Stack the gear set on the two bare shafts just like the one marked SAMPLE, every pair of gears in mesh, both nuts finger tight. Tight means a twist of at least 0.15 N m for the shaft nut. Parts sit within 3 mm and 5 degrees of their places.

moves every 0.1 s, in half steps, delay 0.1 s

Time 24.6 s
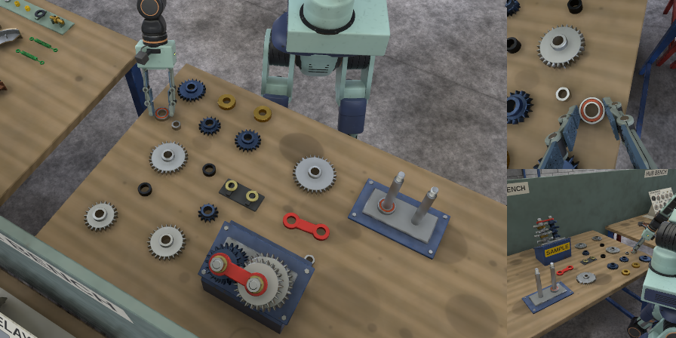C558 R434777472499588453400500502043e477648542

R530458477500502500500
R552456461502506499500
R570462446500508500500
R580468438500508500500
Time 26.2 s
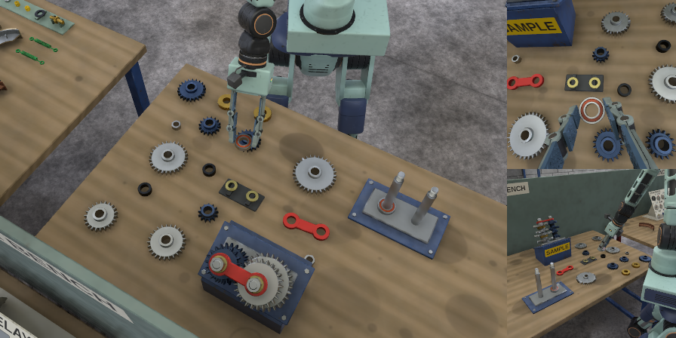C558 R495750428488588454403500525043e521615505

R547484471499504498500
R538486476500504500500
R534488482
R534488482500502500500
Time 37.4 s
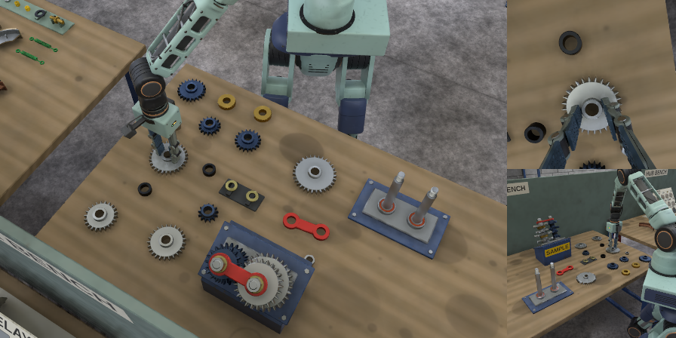C558 R441775434500600500414500552035e502647461

hold
hold
hold
hold
R515478495
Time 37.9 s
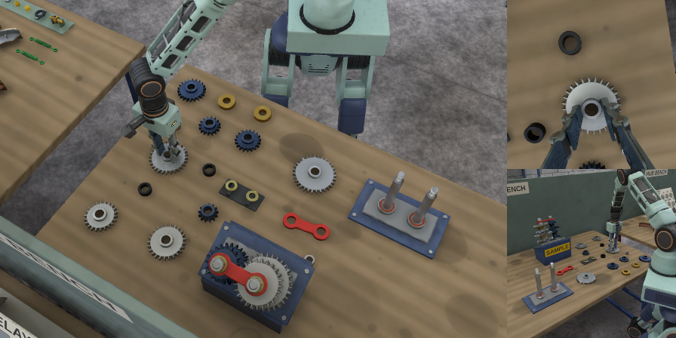C558 R441775434500600500414500552034e502647461

R532454489
R557440480
R581440476
R593444470e576452505
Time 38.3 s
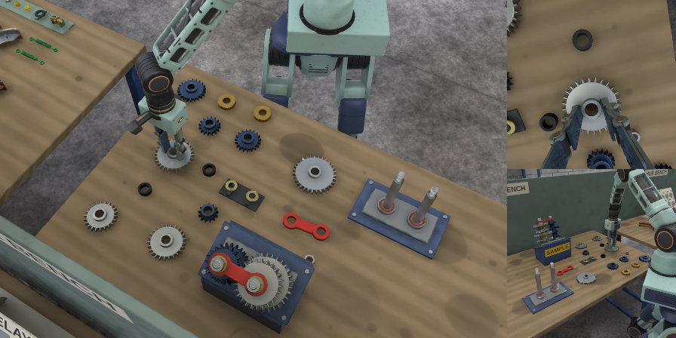C558 R448768432500600500414500552034e508641463

R593448470502502499500
R595450469
R592452472
R594452472
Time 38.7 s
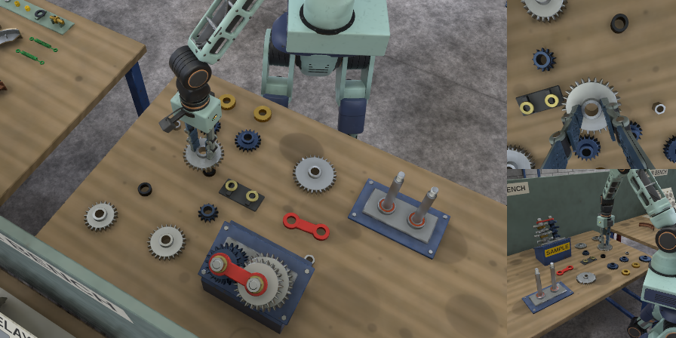C558 R471756424500600500415499553034e528629466

R593454470
R593454470499502498500
R594456472
R597456469
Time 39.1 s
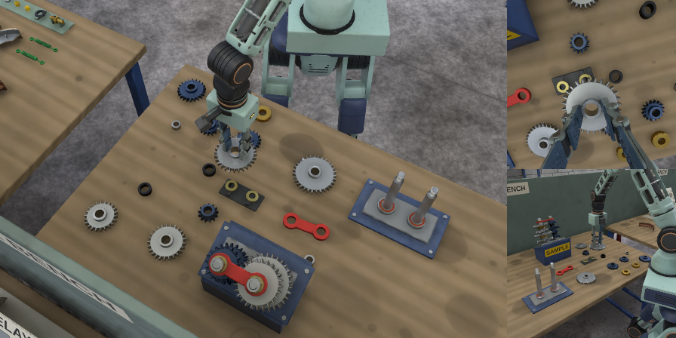C558 R489748419500600500415499553034e537624470

R598460470
R595462469
R598462470
R596464471500502500500
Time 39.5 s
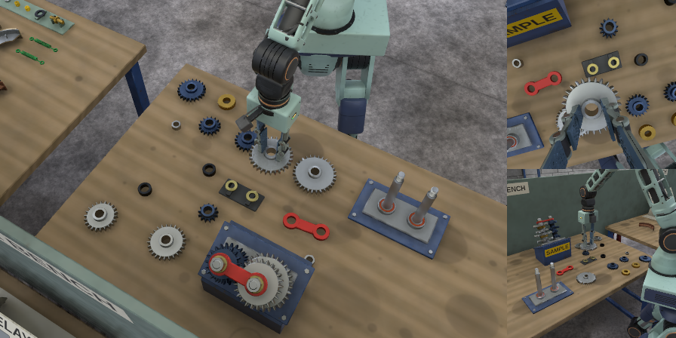C558 R510739412500600500415500553034e547620476

R596464471
R599466468
R601468467499500498500
R601470467e535504498
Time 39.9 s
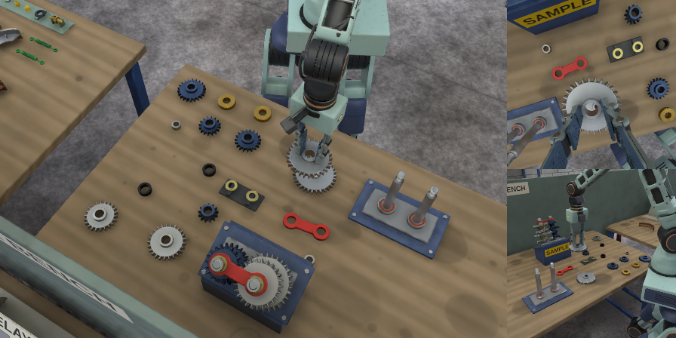C558 R534731404499600500416499554034e555619479

R600472470
R600472470500502500500
R598472470
R597474469
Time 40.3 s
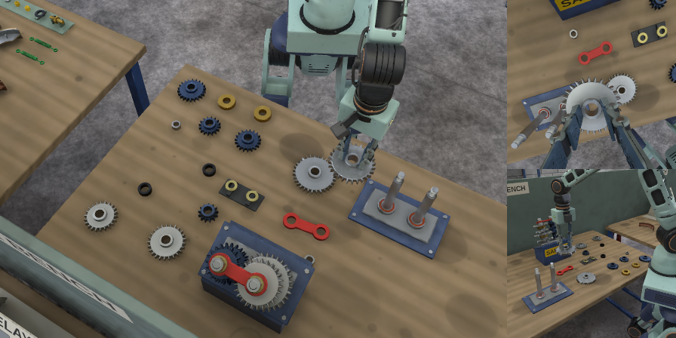C558 R556726397499600501417499555034e563621477

R599476468
R601478469
R598486470499500498500
R588500474
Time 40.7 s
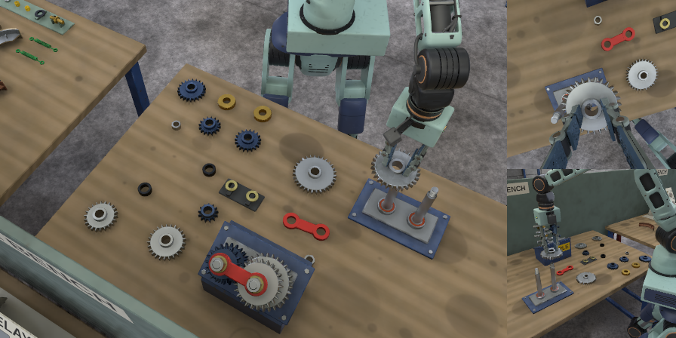C558 R575722391499600501417499555034e569624474

R574514476
R559520482
R546520486
R525512493
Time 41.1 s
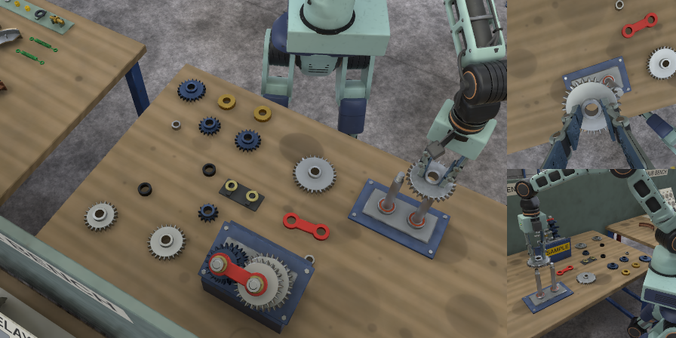C558 R592725385500600501417499556034e576631468

hold
hold
hold
hold
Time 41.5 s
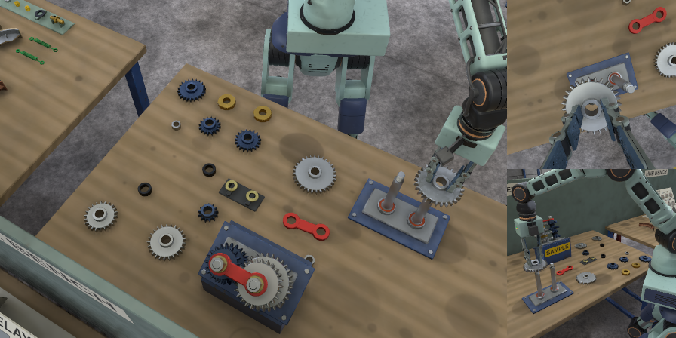C558 R595727384500600500417500555034e577632467

hold
R498494501
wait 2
R498506501
R498516501
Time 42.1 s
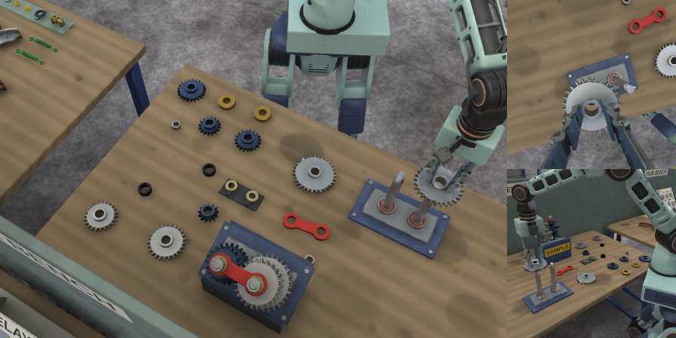C558 R595727384500600500417500555034e577632467

R501522502500502500500
R500522500
R501522502
R498522501
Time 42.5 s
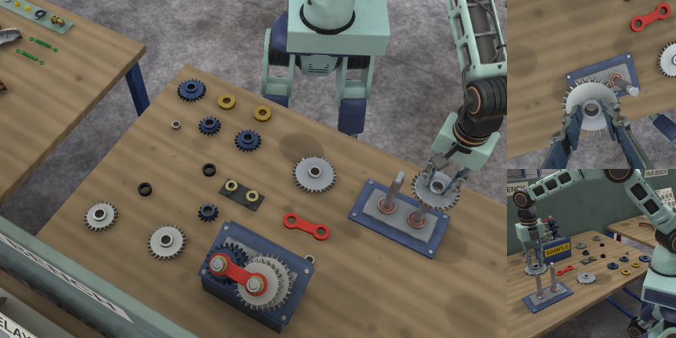C558 R595733384500600500417500556034e578633466

R500528500
R500538500
R500558500e516520486
R500574500
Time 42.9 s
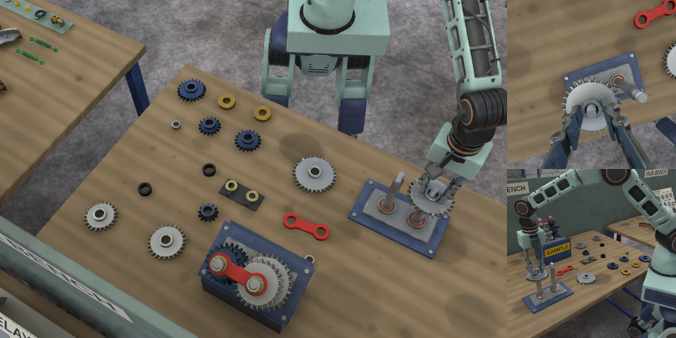C558 R595742384500600500417500556034e579635464

R500582500
R500582500
R500568500
R500550500
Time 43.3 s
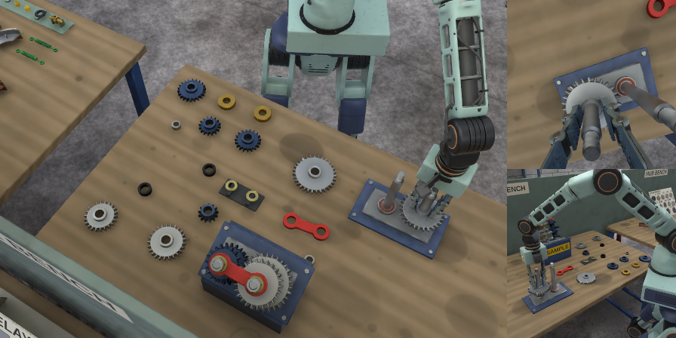C558 R595760384500600501417500556034e582642458

R500528500
R500512500
hold
R500496500
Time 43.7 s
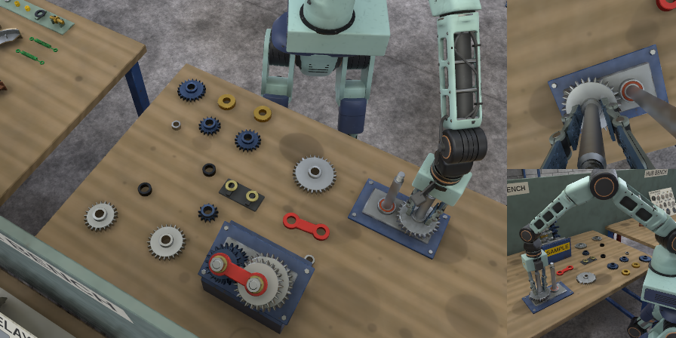C558 R595767384500600500417500556034e584646456

hold
hold
R500496500
R500500500
R500502500
R500496500
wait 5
R500496500500500500515
R500500500500500500512
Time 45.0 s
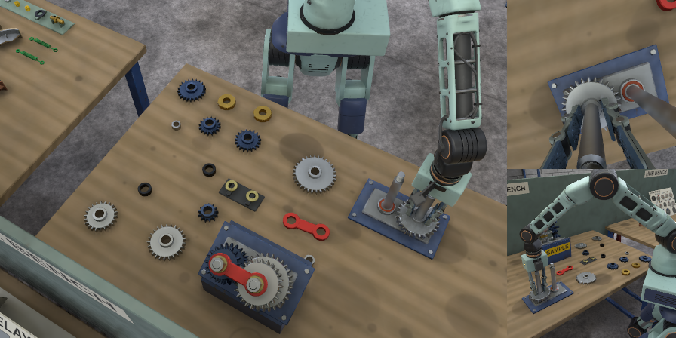C558 R595767384500600500417500556034e584646455

hold
hold
hold
R501482502
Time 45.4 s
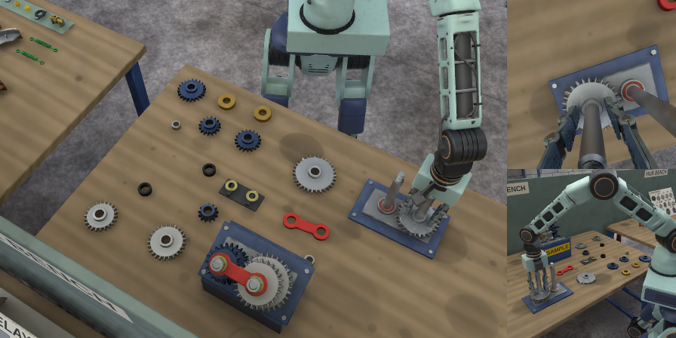C558 R595767384500600500417500556046e584646455

R501450502
R498420501
R500402500
R499396503
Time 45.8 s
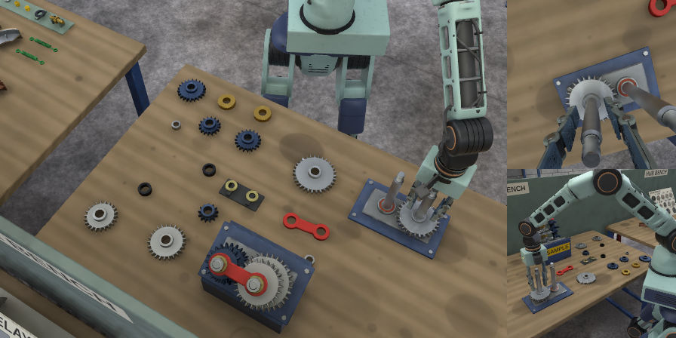C558 R595757384500600500417500556046e582641459

R493392505500500500504
R474404515
R449422530
R428446544503498501500
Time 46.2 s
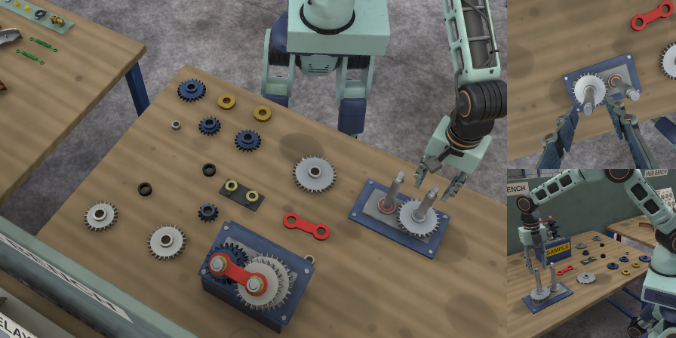C558 R592734386500600499417501556050e577632467

R416462550
R413480554
R409490555
R405500556
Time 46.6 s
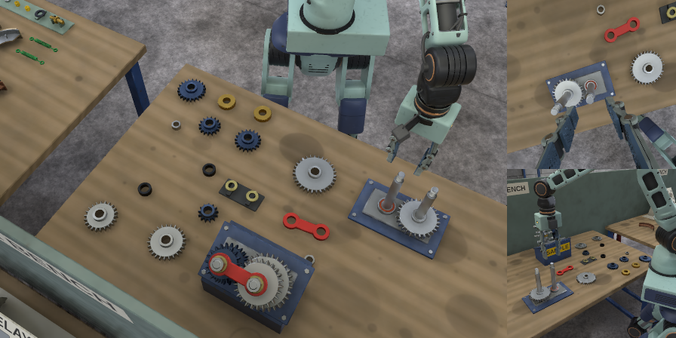C558 R575725396500600499417501555050e568622478

R407508555501498502500
R410518552
R412524552
R412530552
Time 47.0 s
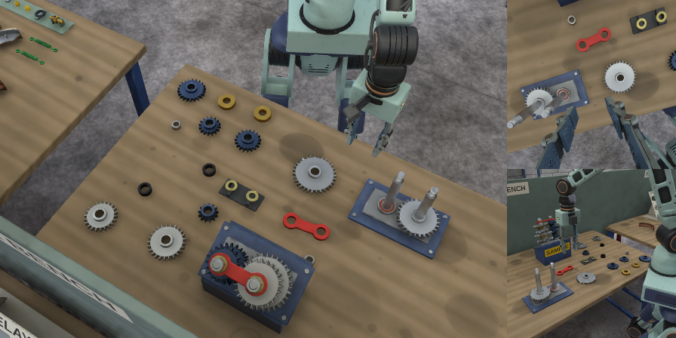C558 R555727409500600499416500555050e559616487

R412532552502498499500
R414534551
R415536553
R416540552501500502500
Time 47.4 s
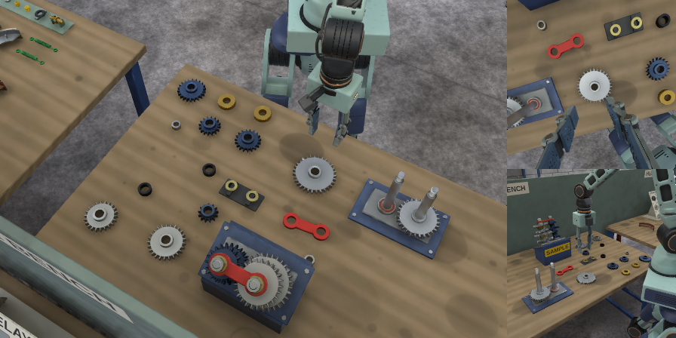C558 R533735422501600500416501554050e551614491

R418540550
R415542548501498502500
R415542548
R414544551e478510474
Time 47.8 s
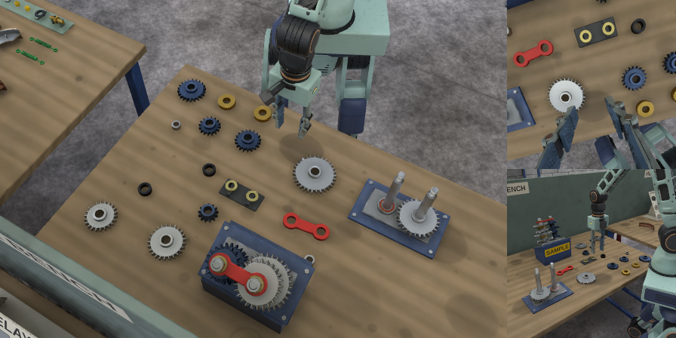C558 R515744433501600500415501553050e546615489

R414544551e475512471
R414544551499498503500
R416544550
R416542550
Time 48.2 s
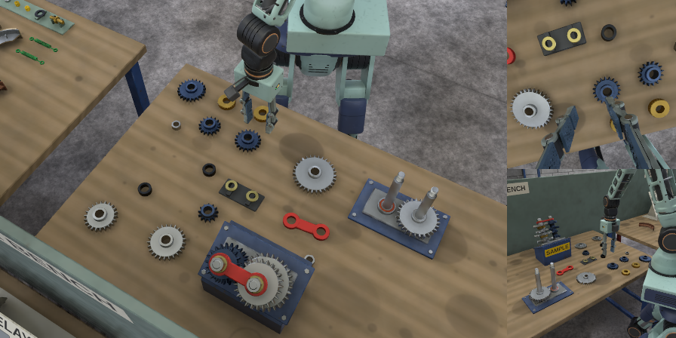C558 R498753443501600500415501552050e541617484

R415542548
R419538547
R428530544
R439522538
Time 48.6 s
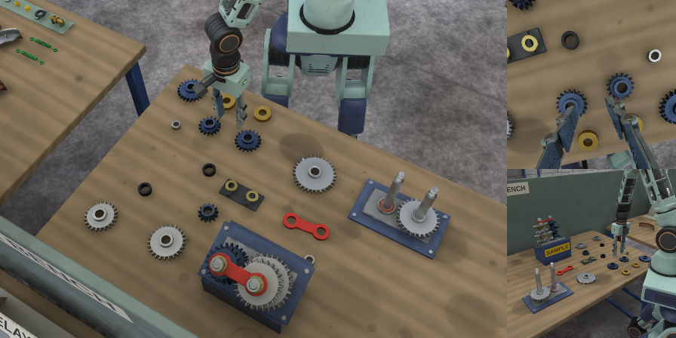C558 R478763455501600500415501552050e525623477

R447518531
R467512520
R484504510
hold
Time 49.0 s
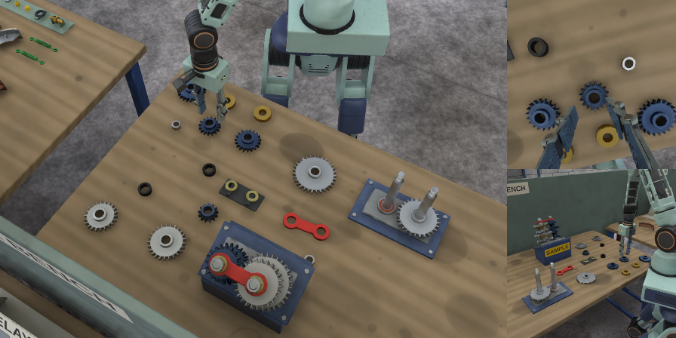C558 R469766461501600500415501552050e519625477

hold
hold
hold
hold
R502502499
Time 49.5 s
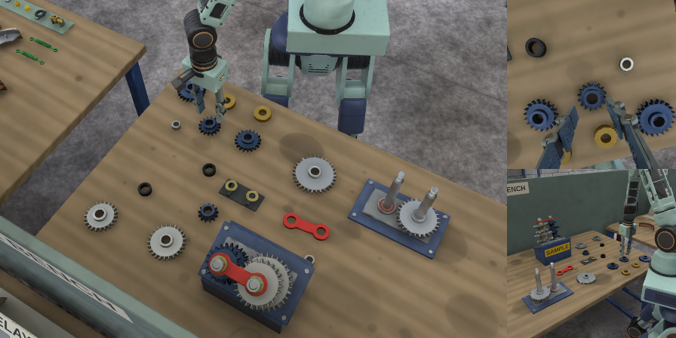C558 R469766461500600500415500552050e519625477

hold
hold
R499502498
R492516494
R487532492
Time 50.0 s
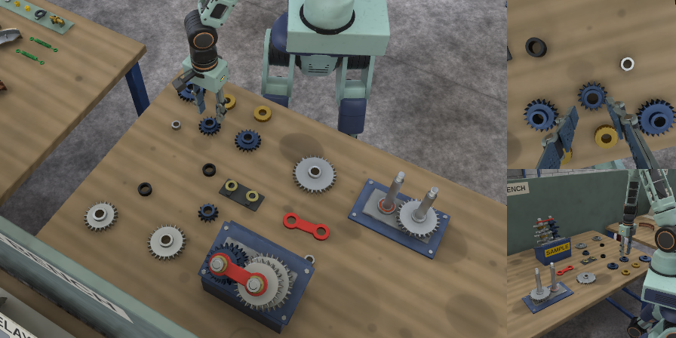C558 R469766461500600500415500552050e519625477

R492538494
R497530499
R500520500
R500512500
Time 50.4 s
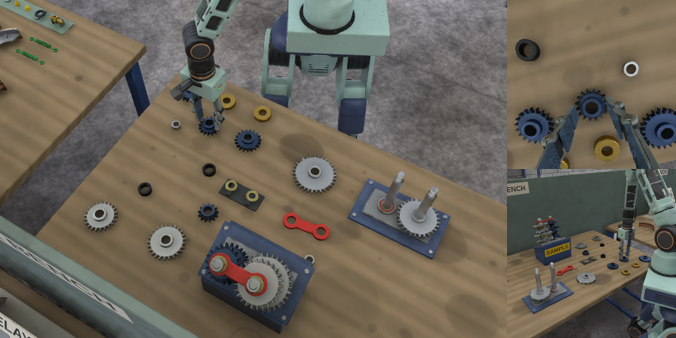C558 R467774460500600500415500552050e513630473

R500506500
R500502500
hold
R500500500500498500472
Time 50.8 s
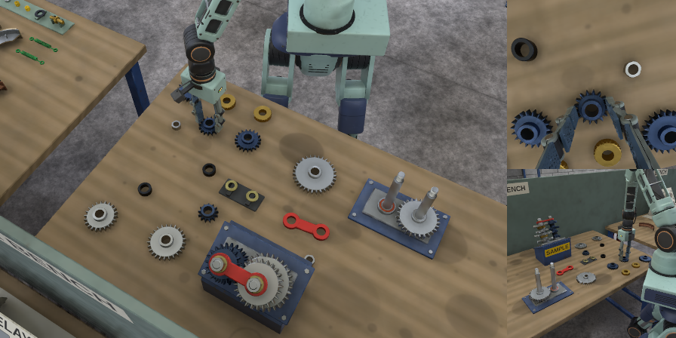C558 R467775460500600500415500552050e513631473

hold
hold
hold
hold
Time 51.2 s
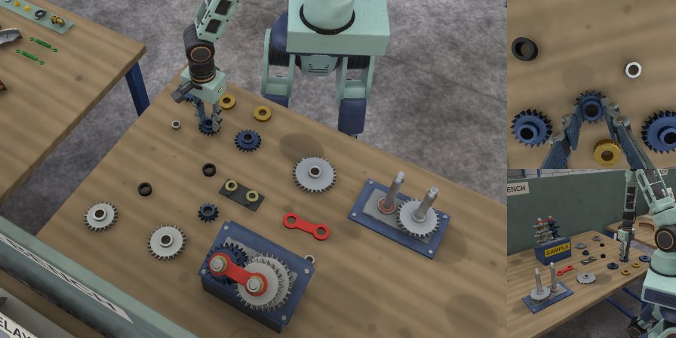C558 R467775460500600500414500551034e512631473

hold
hold
hold
R514476491
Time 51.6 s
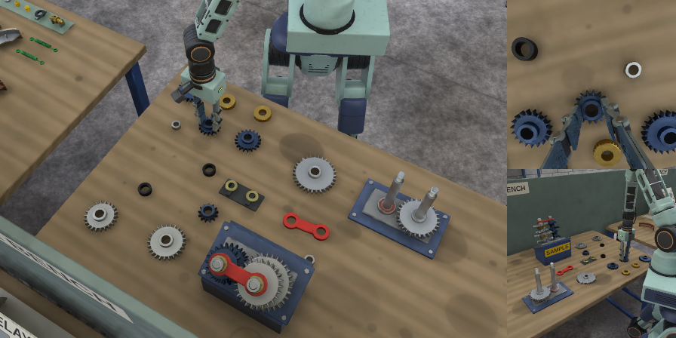C558 R467775460500600500414500551034e512631473

R531454481
R557446468501498502500
R576454457500496500500
R584458450502494499500
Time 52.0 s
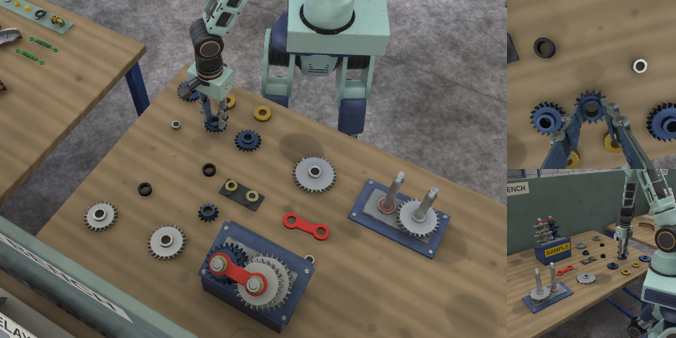C558 R474768456500600500414500551034e521625475

R587460451501494497500
R585460452499496498500
R588460448499496498500e560480520
R588462448500494500500
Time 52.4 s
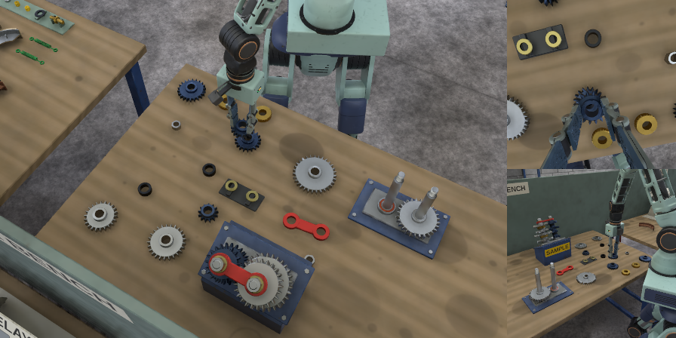C558 R492759445500600500412500547034e536620479

R586462449
R585460452499496498500
R585460452499494498500
R586462449499494498500
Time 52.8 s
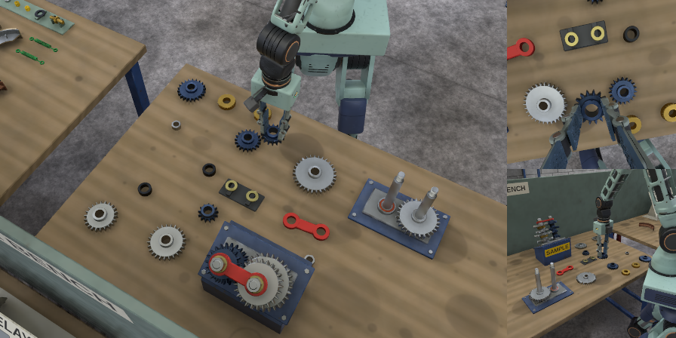C558 R514749432499600500410499544034e549616485

R586462449499496498500
R586460449499496498500
R587462451500494500500
R586462449
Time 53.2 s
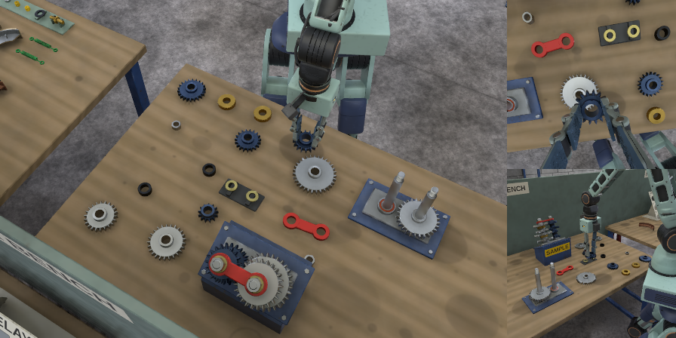C558 R533741421499600500409499541034e554615487

R588460448499496498500
R587460451499494498500
R587462451499494498500
R588464448499496498500
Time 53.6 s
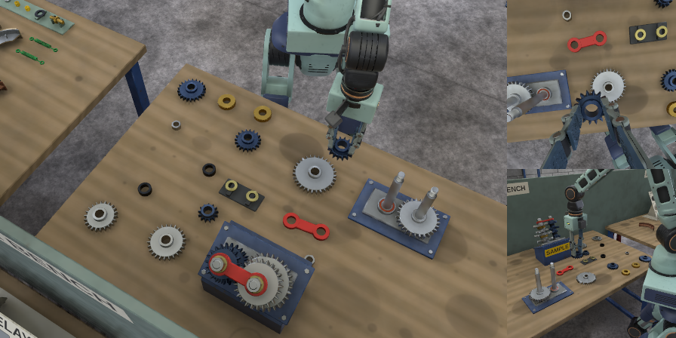C558 R549733411499600500407499538034e558616485

R586468449500496500500
R583480452500496500500e539522472
R572492458
R560502465
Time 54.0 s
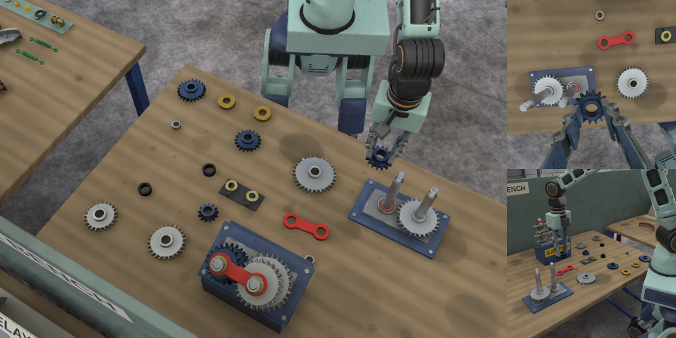C558 R570727399499600501406499535034e568622478

R547506471
R526506485
R509500495
hold
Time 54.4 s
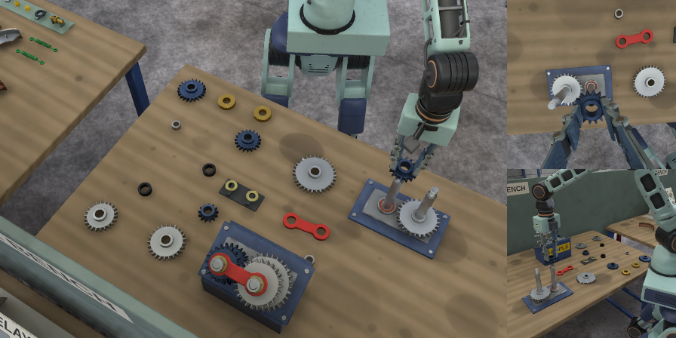C558 R578728394499600501406499535034e571624475

R498498501
hold
hold
R498510501
